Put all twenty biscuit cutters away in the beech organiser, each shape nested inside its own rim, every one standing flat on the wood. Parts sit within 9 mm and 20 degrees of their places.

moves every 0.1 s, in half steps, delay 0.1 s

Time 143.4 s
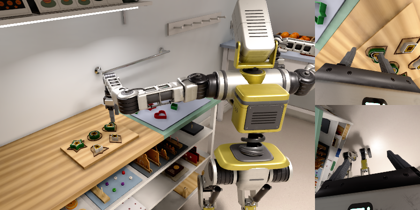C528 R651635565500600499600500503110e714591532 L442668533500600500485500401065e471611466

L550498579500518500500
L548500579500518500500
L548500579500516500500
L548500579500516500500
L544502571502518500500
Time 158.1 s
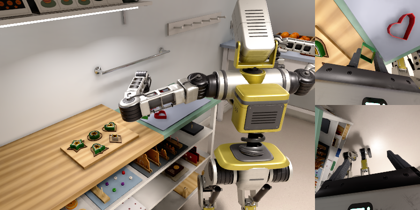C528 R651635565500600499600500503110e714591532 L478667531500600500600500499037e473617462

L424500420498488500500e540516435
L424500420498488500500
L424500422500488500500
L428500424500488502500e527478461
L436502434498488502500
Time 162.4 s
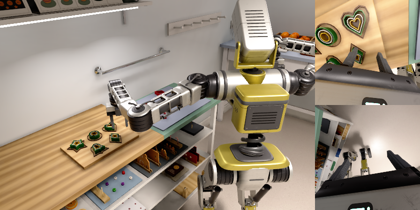C528 R651635565500600499600500503110e714591532 L452668511500600500597500524056e482617446

L542500593500494500500e460492567
L542500593500494500504e462490573
L542500593500492500500e464484581
L542500593500492498505e468480585
L542500591502492498500
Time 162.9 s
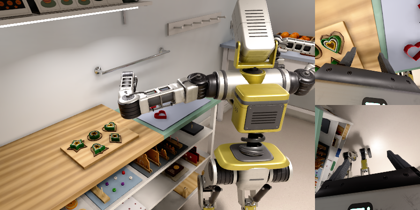C528 R651635565500600499600500503110e714591532 L464667536499600500595501531065e472614465

L542498593502492500505
L542500591500494500500
L542500591500494500505
L540500589502492500500
L538502583502492500500
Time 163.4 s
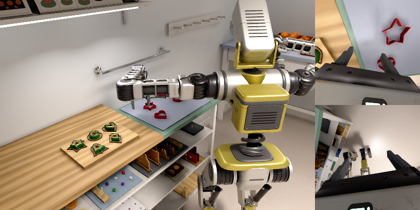C528 R651635565500600499600500503110e714591532 L475667561500600499593500538080e467607490

L534504573502494500500
L527512555500494500500e514486562
L519522540500494500500e511488546
L511522526
L504518510
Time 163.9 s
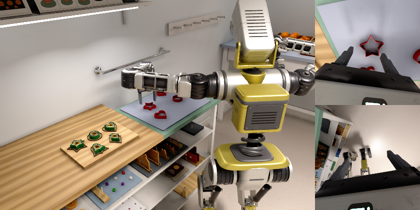C528 R651635565500600499600500503110e714591532 L484670579500600500590500544080e470603509

L500510502
hold
hold
hold
L498508498
L498516498
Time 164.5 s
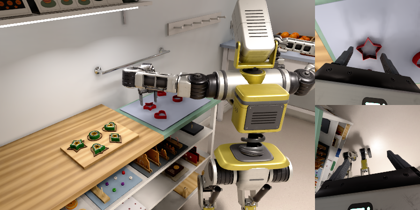C528 R651635565500600499600500503110e714591532 L484673580500600500590500544080e470604511

L498524498
L498526500
L500522500
L500512500
L500504500
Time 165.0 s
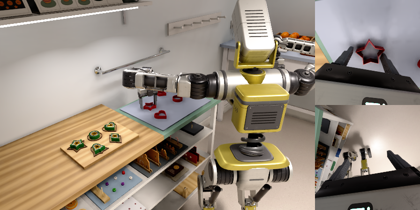C528 R651635565500600499600500503110e714591532 L484678580500600500590500544080e470605512

hold
L500500500500500500484
hold
hold
hold
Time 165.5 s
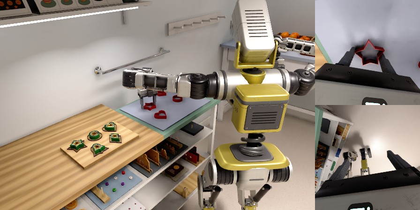C528 R651635565500600499600500503110e714591532 L484679580500600500590500544069e470605512

hold
L500500500500500500494
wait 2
L502490500
L502478500
L500466500
L496460498
L486462484
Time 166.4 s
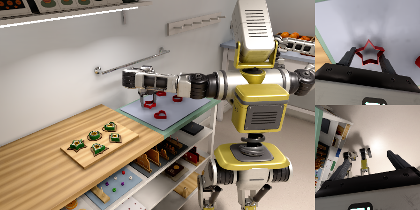C528 R651635565500600499600500503110e714591532 L484675580500600500590500544068e470604511

L473468469
L457478449500498500500
L442486434
L434494420
L430498414
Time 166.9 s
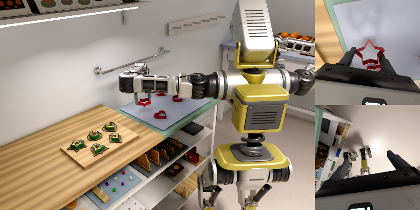C528 R651635565500600499600500503110e714591532 L475667570500600500589500545068e467605498

L426498414
L426500414498498500500
L426502414e512526430
L426500414
L428500414
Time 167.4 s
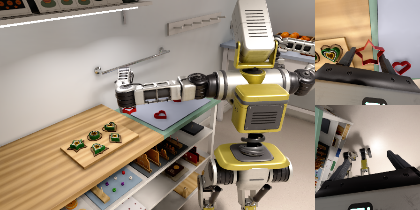C528 R651635565500600499600500503110e714591532 L455667546500600500589500545068e468611475

L426500414500498502500
L426500414
L428500414e515512464
L428500414e513514472
L426502414
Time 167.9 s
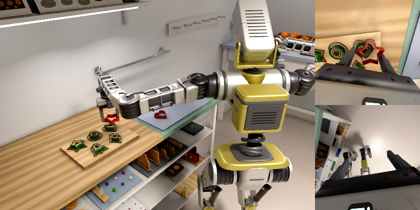C528 R651635565500600499600500503110e714591532 L435666523500600500589500546068e473615461

L426500414498498500500
L428500414
L428500416
L430500420e494496512
L438500430500498502500e489496520
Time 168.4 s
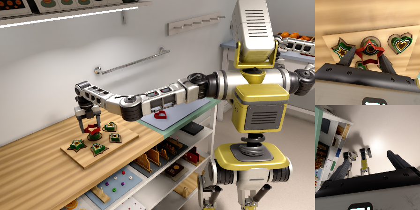C528 R651635565500600499600500503110e714591532 L415667499501600500588499547068e474614459

L446502441e491496524
L461504457
L473508473
L484510486
L494510496
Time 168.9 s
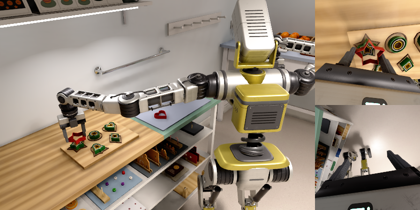C528 R651635565500600499600500503110e714591532 L402668484500600500588500548068e472613465

L498506502
hold
hold
hold
hold
L500502500500498500500
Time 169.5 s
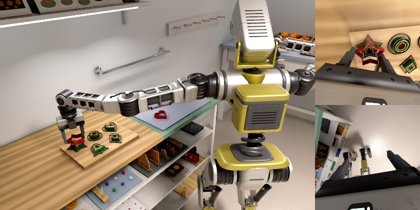C528 R651635565500600499600500503110e714591532 L401669484500600500588500548068e471613466

L500508500
L498518500500498500500
L498524500
L500524498
L500522498
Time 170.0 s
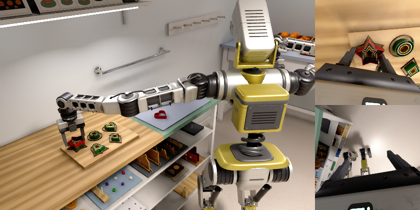C528 R651635565500600499600500503110e714591532 L401673484500600500587500549068e471614466

L500518500
L500512502
hold
hold
hold
L500500500500500500510
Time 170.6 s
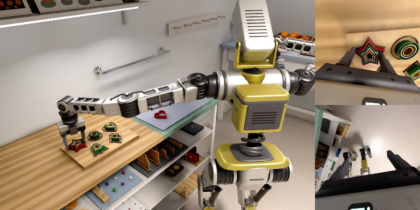C528 R651635565500600499600500503110e714591532 L401677484500600500587500549068e471615467

L500500498500500500509
hold
L500500500
L500496500
L500488500
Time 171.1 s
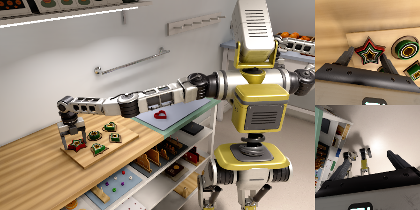C528 R651635565500600499600500503110e714591532 L401677484500600500587500549077e471615467

L500478500
L500474500
L508474508
L523474521
L541478537500498500497e515510464
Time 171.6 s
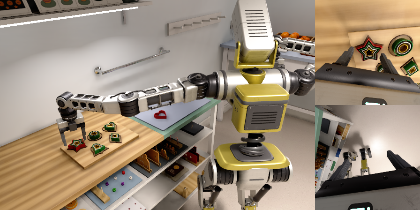C528 R651635565500600499600500503110e714591532 L402671485500600500587500549077e471613465

L557486552
L570492566
L578496574
L582500578500498498500
L584502580e504510496
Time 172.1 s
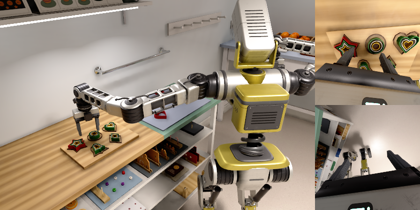C528 R651635565500600499600500503110e714591532 L418667499499600500587501550074e476615456

L584502580e498510506
L584500580502498498500e494504512
L584500582e490498518
L584502580e487496526
L584502580e483494536
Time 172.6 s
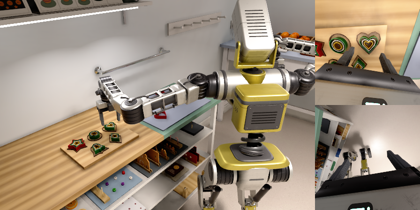C528 R651635565500600499600500503110e714591532 L440667521499600500586501551074e475616457

L582500580500498500500e481492543
L582500580e479488553
L582500578500498498500e480486559
L582500578
L582500578
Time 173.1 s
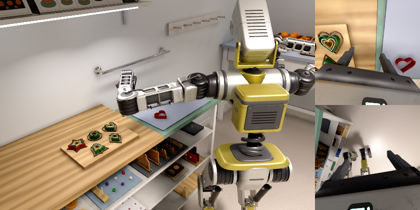C528 R651635565500600499600500503110e714591532 L463667542499600500585501552074e470613470

L584500578
L582500578502498500500
L582500578
L582500578
L582500580500498498500
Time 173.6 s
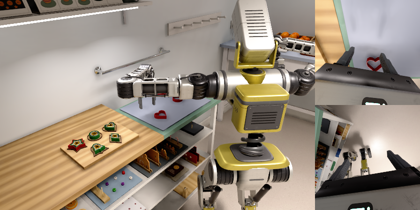C528 R651635565500600499600500503110e714591532 L485668563499600500585501553074e467606494

L582500580e525474603
L582500578e533476601
L582498578e541480597
L582500576e549486595
L580500576502498500500
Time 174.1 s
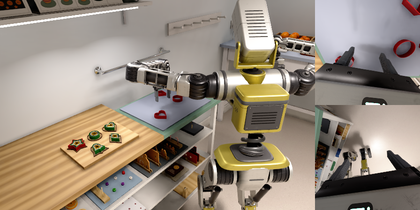C528 R651635565501600499600500503110e714591532 L508668585500600499584501554074e475600522

L572502570
L564504560
L551512549
L537522535500498500500
L521524521
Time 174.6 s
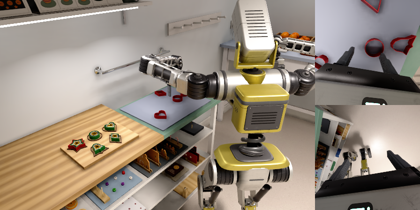C528 R651635565500600499600500503110e714591532 L527669602499600500584501555074e489599542

L508518510
hold
L500502500
hold
hold
L500502500500512500500
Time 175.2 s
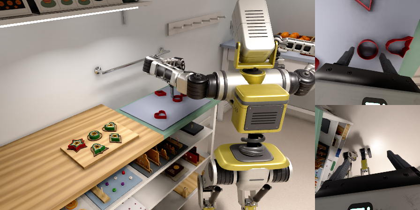C528 R651635565500600499600500503110e714591532 L530673605499600499583501556074e493601546

L502504500500524500500
L502508500500518500500
L500512500
L498520500
L500526500
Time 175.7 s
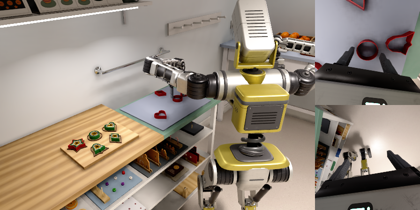C528 R651635565500600499600500503110e714591532 L530674605499600500589501546074e493602546

L500522500
L500512500
hold
hold
L500500500500500500485
